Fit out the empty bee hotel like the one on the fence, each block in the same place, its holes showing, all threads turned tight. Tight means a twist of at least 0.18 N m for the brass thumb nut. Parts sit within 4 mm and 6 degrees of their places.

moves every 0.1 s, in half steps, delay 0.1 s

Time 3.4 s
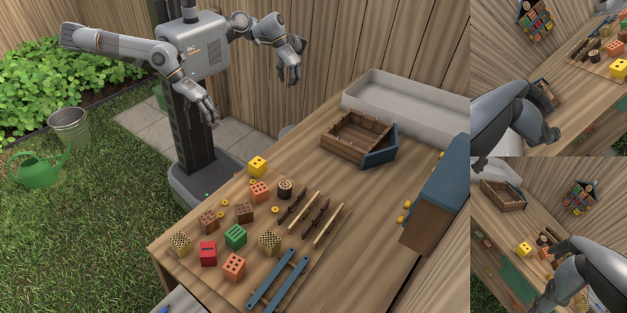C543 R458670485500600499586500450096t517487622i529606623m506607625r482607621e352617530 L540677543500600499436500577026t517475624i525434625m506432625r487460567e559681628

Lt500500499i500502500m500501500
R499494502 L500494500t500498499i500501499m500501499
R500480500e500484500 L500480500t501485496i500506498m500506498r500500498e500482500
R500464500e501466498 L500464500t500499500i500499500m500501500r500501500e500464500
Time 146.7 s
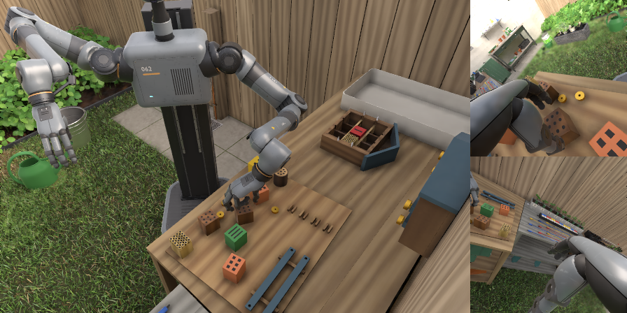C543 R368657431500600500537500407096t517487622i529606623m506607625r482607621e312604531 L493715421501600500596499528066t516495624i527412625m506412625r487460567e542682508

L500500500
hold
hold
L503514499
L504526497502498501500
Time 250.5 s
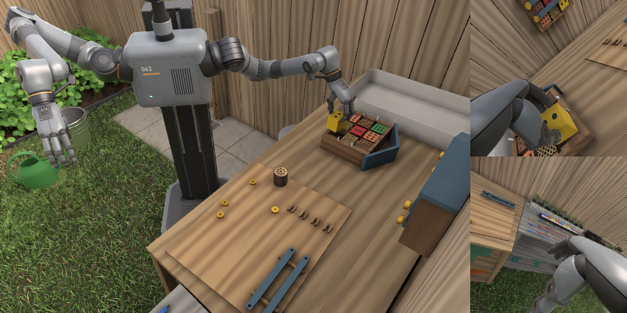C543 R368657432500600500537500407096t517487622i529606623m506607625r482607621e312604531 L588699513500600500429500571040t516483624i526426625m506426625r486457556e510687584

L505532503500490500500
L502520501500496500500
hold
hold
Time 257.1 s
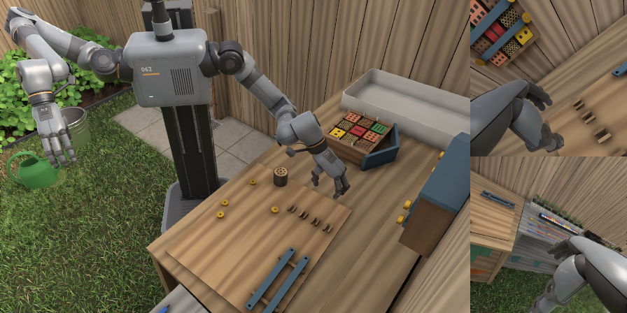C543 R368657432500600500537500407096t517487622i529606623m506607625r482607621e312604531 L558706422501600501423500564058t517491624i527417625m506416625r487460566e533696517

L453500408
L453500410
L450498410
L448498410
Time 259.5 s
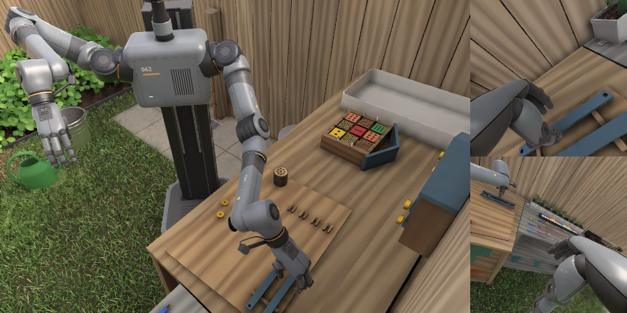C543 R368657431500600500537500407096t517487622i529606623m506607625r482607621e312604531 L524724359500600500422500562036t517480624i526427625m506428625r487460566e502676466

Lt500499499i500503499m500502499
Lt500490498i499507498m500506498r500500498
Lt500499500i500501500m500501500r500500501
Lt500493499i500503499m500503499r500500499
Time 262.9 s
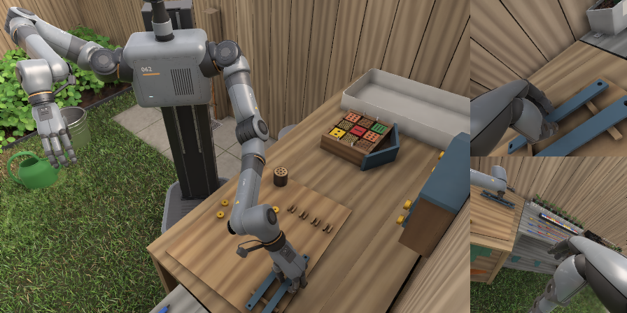C543 R368657431500600500537500407096t517487622i529606623m506607625r482607621e312604531 L522729361500600500422500563015t517469623i525438625m506438624r487459559e503679468

L501434503e516490499
L505418512r500499499
L517410524
L528424546502502501500
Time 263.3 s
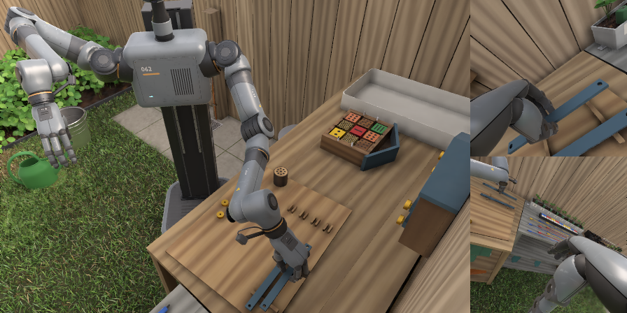C543 R368657431500600500537500407096t517487622i529606623m506607625r482607621e312604531 L523715362500600500422500563015t517469623i525438625m506438624r487458557e506678468

L542450570
L553476584
L557492589
L558500591
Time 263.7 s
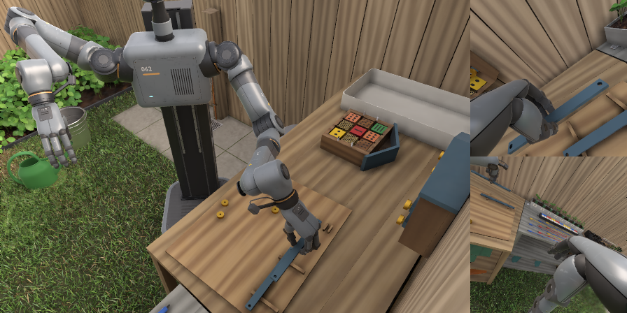C543 R368657431500600500537500407096t517487622i529606623m506607625r482607621e312604531 L534705380500600500423500563014t517469623i525438625m506438624r487458557e519686482

L556504591502502501500e549530580
L556504591
L558502591
L558502591
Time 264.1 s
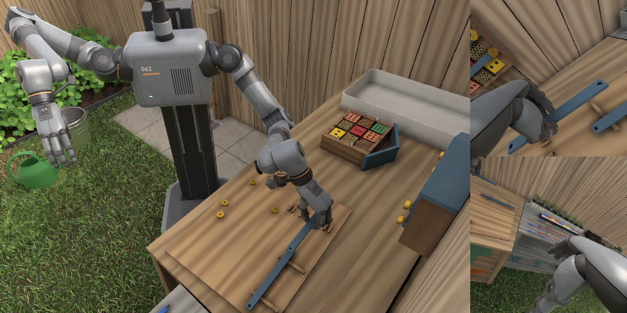C543 R368657431500600500537500407096t517487622i529606623m506607625r482607621e312604531 L546706400500600500423500564014t517469623i525438625m506438624r487458557e528692499

L557502589501502498500
L557502589
L557500589502500501500
L557500589
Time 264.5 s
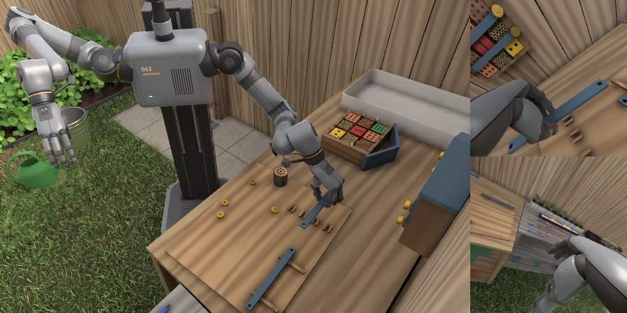C543 R368657431500600500537500407096t517487622i529606623m506607625r482607621e312604531 L559706419500600500424500565014t517469623i525438625m506438624r487458557e533695517

L556500588e512502581
L556502588500502500500
L557500589
L557500589
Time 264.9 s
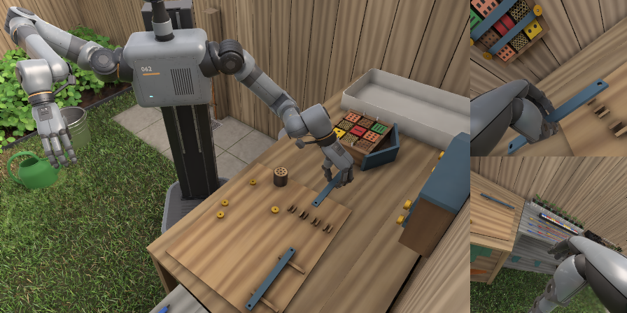C543 R368657431500600500537500407096t517487622i529606623m506607625r482607621e312604531 L571706439500600499424500565014t517469623i525438625m506438624r487458557e534696535

L556500588
L556502588
L557502589502502501500
L557500589
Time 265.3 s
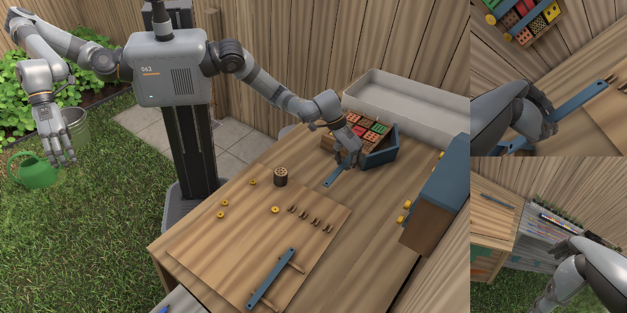C543 R368657431500600500537500407096t517487622i529606623m506607625r482607621e312604531 L583706459500600500425500566014t517469623i525438625m506438624r487458557e531695549

L557500589
L558500587
L556500586e488488548
L557500589e489486546
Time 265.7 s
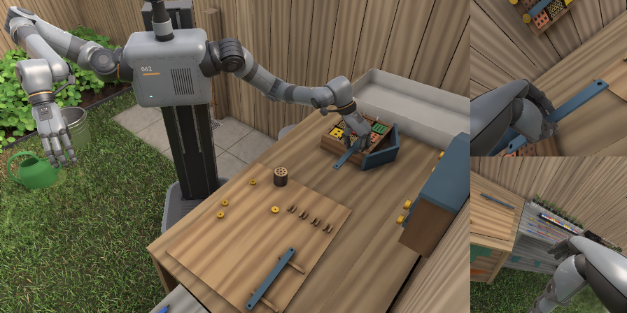C543 R368657431500600500537500407096t517487622i529606623m506607625r482607621e312604531 L596706478499600500425500566014t517469623i525438625m506438624r487458557e528694559

L557500589e490486540
L558502587500502500500
L558500587
L555502585
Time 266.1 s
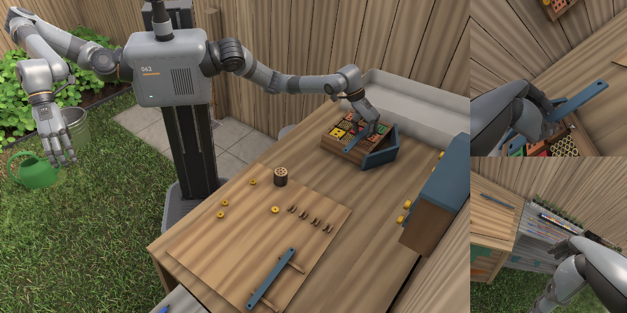C543 R368657432500600500537500407096t517487622i529606623m506607625r482607621e312604531 L608706498499600500425500566014t517469623i525438625m506438624r487458557e527690567

L551506579
L541514564
L529524544
L515522524
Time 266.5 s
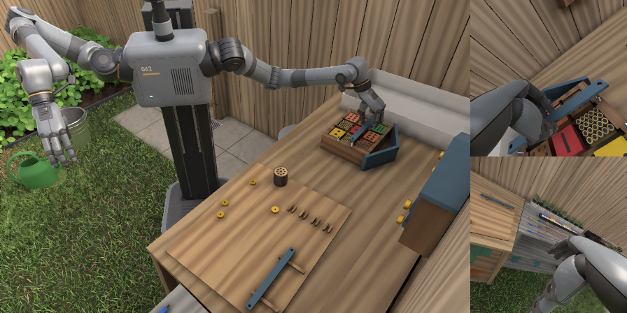C543 R368657432500600500537500407096t517487622i529606623m506607625r482607621e312604531 L617709512499600500425500566014t517469623i525438625m506438624r487458557e526688570

L505512507
hold
hold
hold
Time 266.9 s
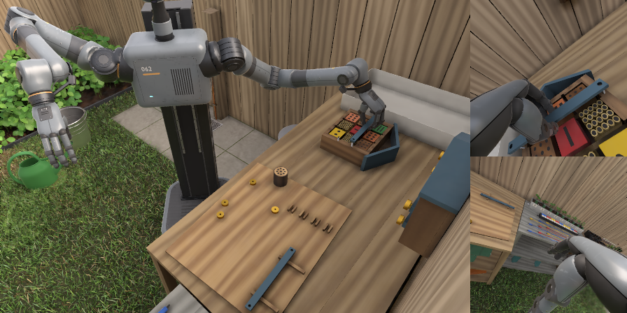C543 R368657431500600500537500407096t517487622i529606623m506607625r482607621e312604531 L617710513500600500425500566014t517469623i525438625m506438624r487458557e526688570

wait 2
L500502500498500499500
L498504499496500498500
L498506499495500497500
L498506499t504480494r500499499
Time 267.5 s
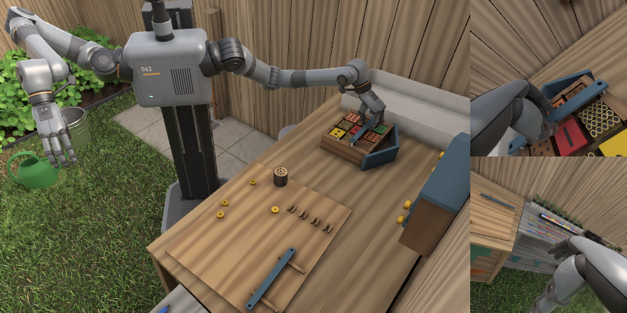C543 R368657432500600500537500407096t517487622i529606623m506607625r482607621e312604531 L617711513501600499425501566014t517469623i525438625m506438624r487458557e525690570

L498506499498500499500
L500506500
L501506498
L501504498
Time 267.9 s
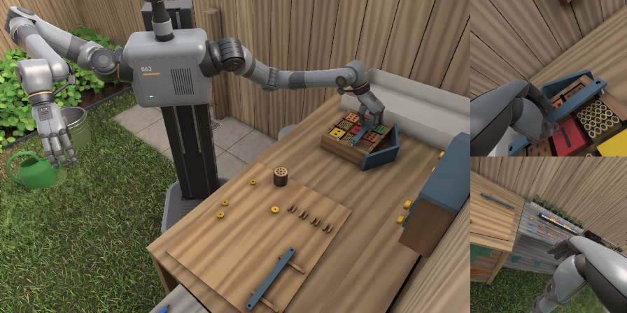C543 R368657431500600500537500407096t517487622i529606623m506607625r482607621e312604531 L617712513501600497425503566014t518469624i525438625m506438624r486457556e524690570

hold
L497504501
hold
L498504504
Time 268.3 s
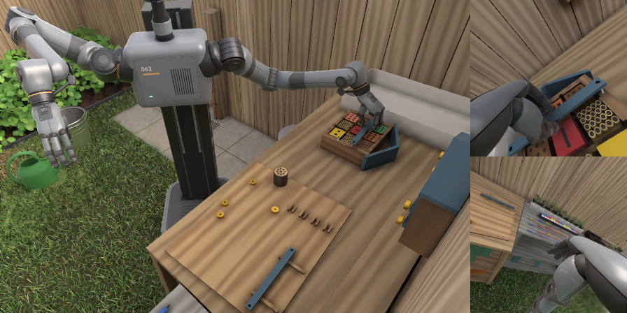C543 R368657432500600500537500407096t517487622i529606623m506607625r482607621e312604531 L617713513502600497425503566014t518469624i525438625m506438624r486457556e524690570

L501504503
hold
L502506501
L502508501t501479493
L500512500
L500516500500500500500
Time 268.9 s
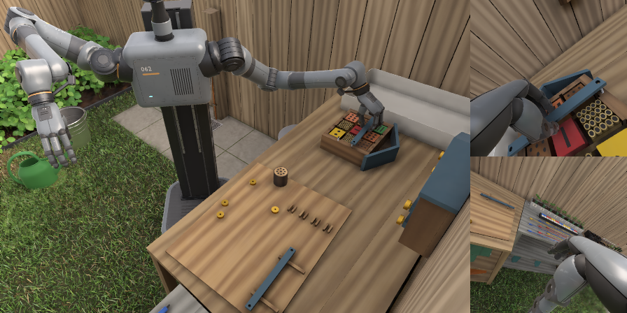C543 R367657432500600500537500407096t517487622i529606623m506607625r482607621e312604531 L617713513502600497425503566014t518469624i525438625m506439624r486457556e524690570

L502518501
L502520501
L502524501
L502526501
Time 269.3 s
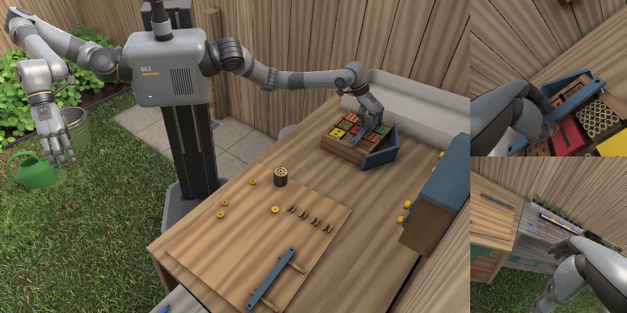C543 R367657432501600500537500407096t517487622i529606623m506607625r482607621e312604531 L617713513503600497425504566014t517469624i525438625m506439624r486457556e523691570

hold
Lt501490496i500506498m500504498
Lm500502499
Lt499507504i500500502m500498504r501503511
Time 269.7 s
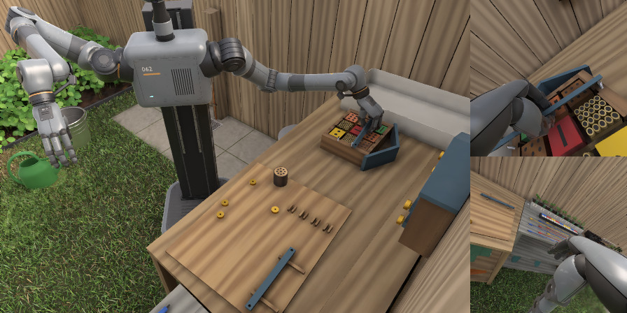C543 R368657431500600500537500407096t517487622i529606623m506607625r482607621e312604531 L617717513501600497425503566000t518455620i524445623m506447621r486457556e523691570

Lt499506504
Lt499509503i500502501m500500503
Lt500503501i500503500m500502500
L502500501t501491497i500505498m500504498r500500499
